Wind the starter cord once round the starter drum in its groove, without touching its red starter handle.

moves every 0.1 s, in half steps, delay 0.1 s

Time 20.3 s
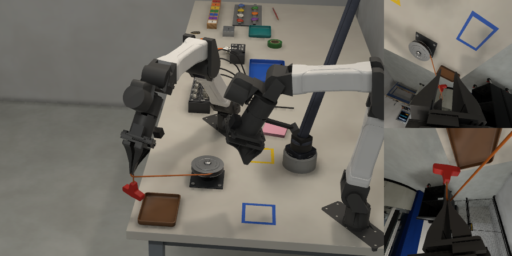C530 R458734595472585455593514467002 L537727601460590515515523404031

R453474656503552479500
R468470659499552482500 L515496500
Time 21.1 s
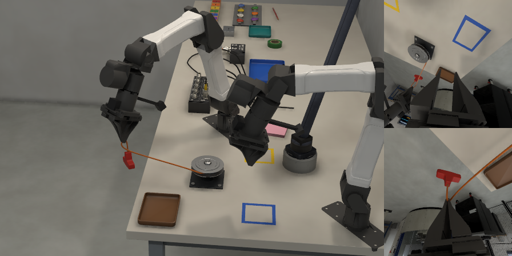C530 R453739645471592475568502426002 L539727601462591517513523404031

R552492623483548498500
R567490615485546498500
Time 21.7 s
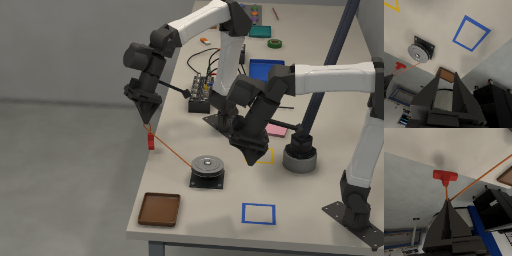C530 R470738672467592478542494409002 L539727601462591517513523404031

R637506583504526474500
R649512573510518466500
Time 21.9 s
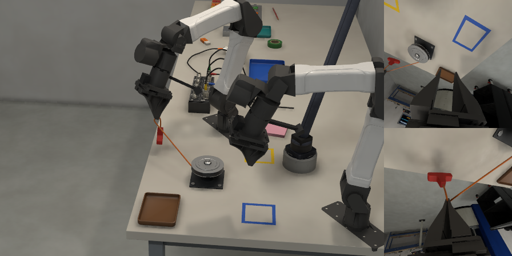C530 R479738678468592479536491407002 L539727601462591517513523404031

R660516560519506460500
R667520548524494457500
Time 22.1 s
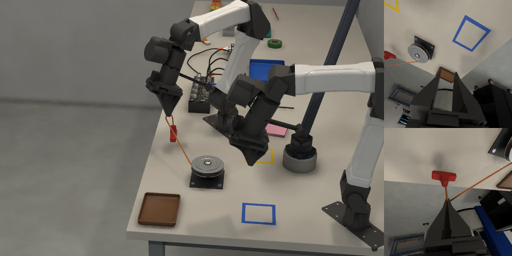C530 R488739682474595481533491406002 L539727601462591517513523404031

R660534535527478460500
R647550524526468466500
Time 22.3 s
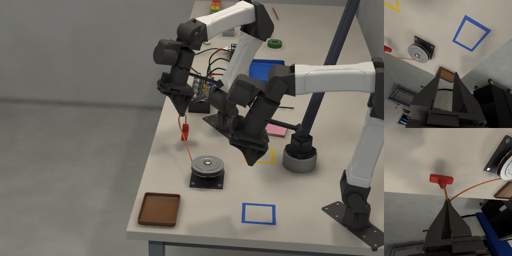C530 R499740683483597485538492408002 L539727601462591517513523404031

R620564509525462475500
R594568488518458483500
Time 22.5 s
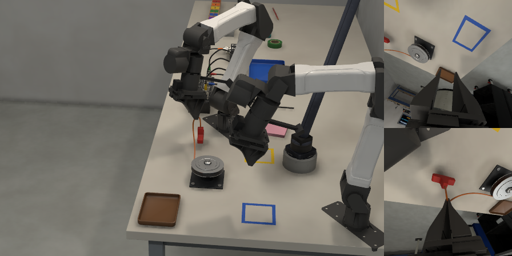C530 R510744684492599489548494412002 L539727601462591517513523404031

R570564474513456493500
R555556463504456499500
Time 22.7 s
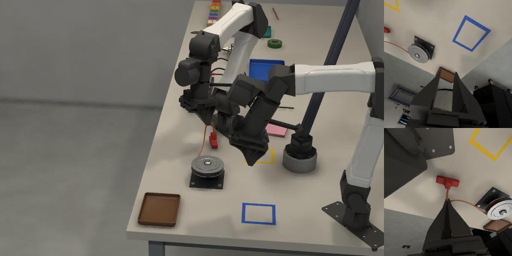C530 R517749684498600494559496419002 L539727601462591517513523404031

R548550461499456502500
R547542465497454503500
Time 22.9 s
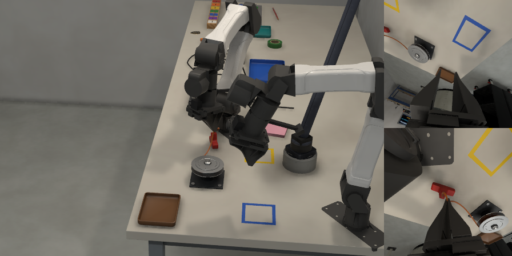C530 R521752681499600494569496428002 L539727601462591517513523404031

R550538471497454503500
R552536478497452503500
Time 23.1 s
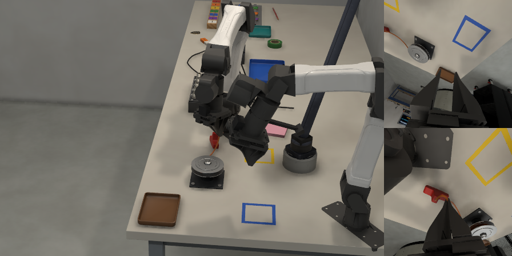C530 R525755679500600494578496438002 L539727601462591517513523404031

R550534485497458503500
R545532491497462503500
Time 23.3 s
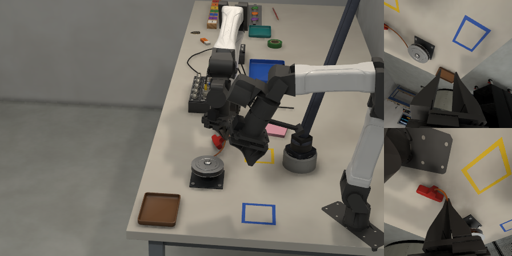C530 R529757678501600493586496449002 L539727601462591517513523404031

R535526493497472503500
R527522493497478503500
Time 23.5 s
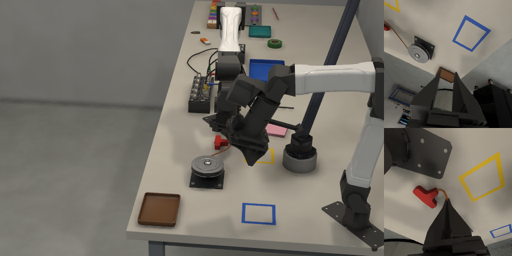C530 R533759678501600492591496458002 L539727601462591517513523404031

hold
hold
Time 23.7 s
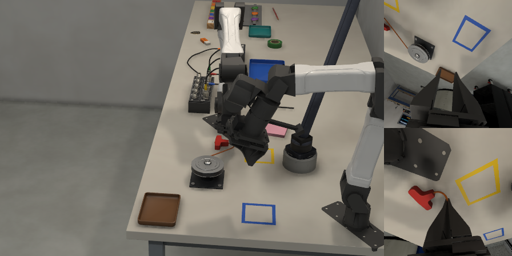C530 R534759677501600491593496463002 L539727601462591517513523404031

hold
hold
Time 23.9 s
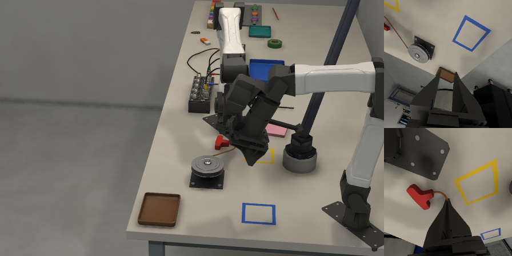C530 R534759676501599490593496463002 L539727601462591517513523404031

R501514504
R500516500
R498518499
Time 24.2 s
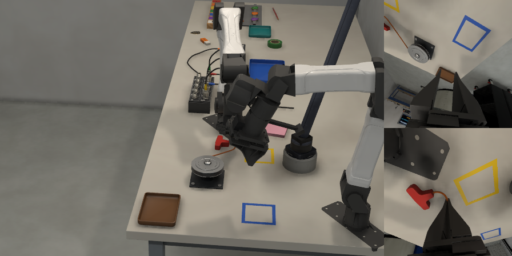C530 R534760676501600490593496463002 L539727601462591517513523404031

R497518497504500499515
R498514499502500500500
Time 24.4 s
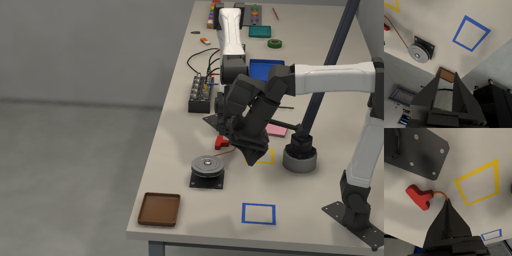C530 R534761676501600491593496463002 L539727601462591517513523404031

hold
hold
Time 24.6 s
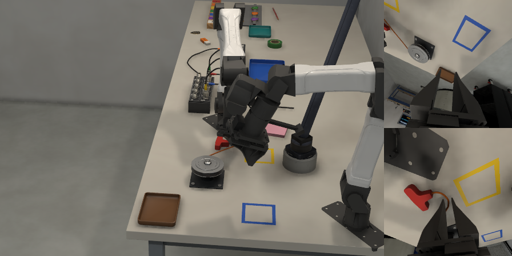C530 R534761675501600491593496463017 L539727601462591517513523404031

R499504502
R499490504
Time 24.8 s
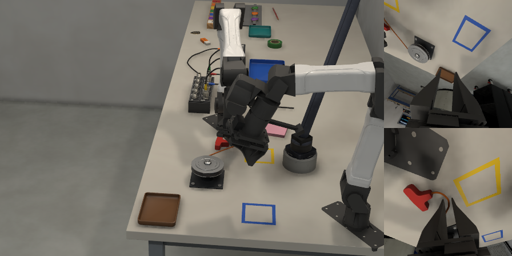C530 R534761675501600491593496463017 L539727601462591517513523404031

R498470507
R496430507
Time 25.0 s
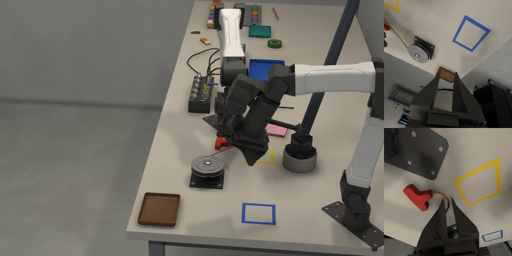C530 R534761676501600492593496463017 L539727601462591517513523404031

R491388504
R481358497
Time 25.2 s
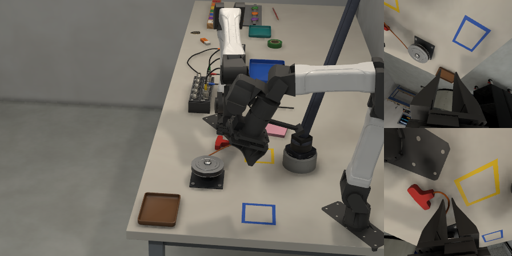C530 R534755675501600491593496462017 L539727601462591517513523404031

R472352503
R470372518
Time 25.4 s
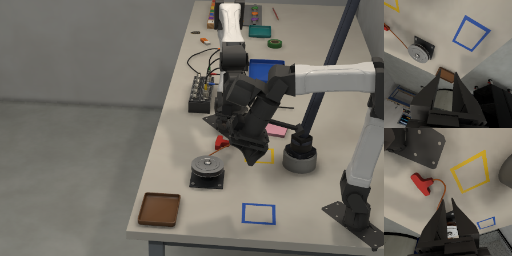C530 R532744672500599486592495461017 L539727601462591517513523404031

R476402527
R486438533
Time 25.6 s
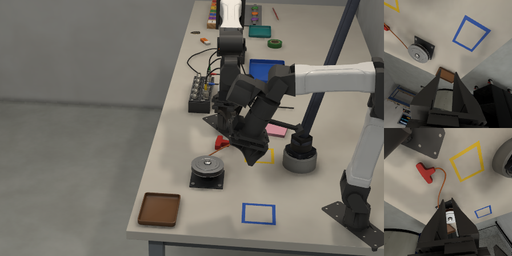C530 R529735671499599485592495461017 L539727601462591517513523404031

hold
hold
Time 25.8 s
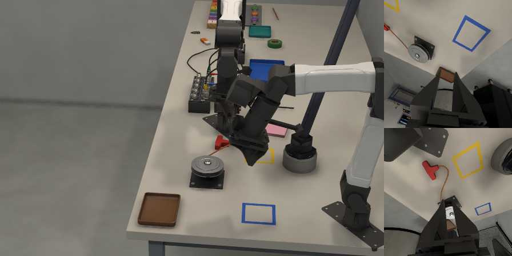C530 R528732673499599488592496461017 L539727601462591517513523404031

hold
hold
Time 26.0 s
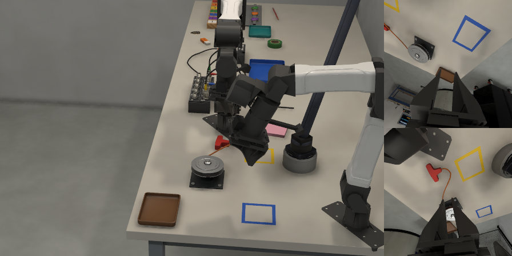C530 R528731675500600491593497462017 L539727601462591517513523404031

hold
hold
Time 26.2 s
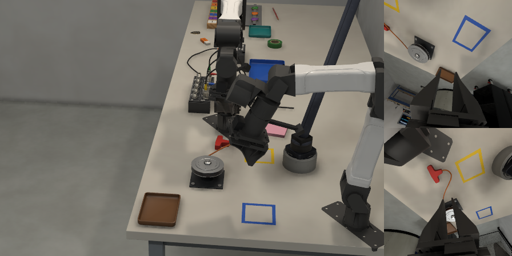C530 R528731675500600491593497462017 L539727601462591517513523404031

hold
hold
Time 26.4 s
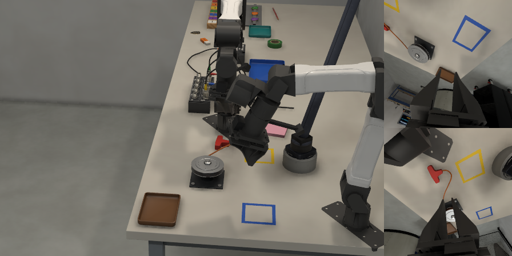C530 R528731675500600492593497462017 L539727601462591517513523404031

R501494498
hold
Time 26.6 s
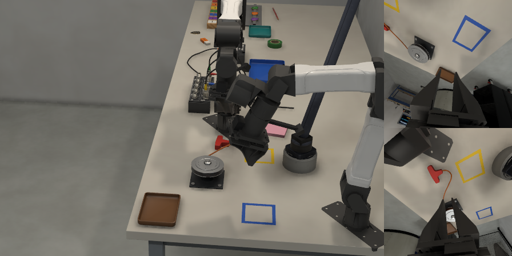C530 R528731675500600492593497462017 L539727601462591517513523404031

hold
hold
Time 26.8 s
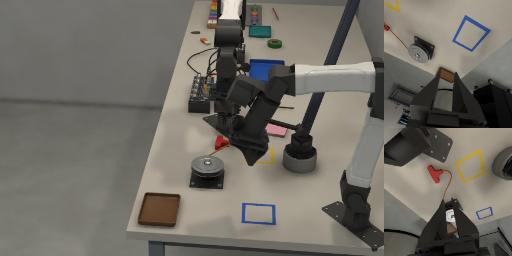C530 R528731675500600492593497462017 L539727601462591517513523404031

done
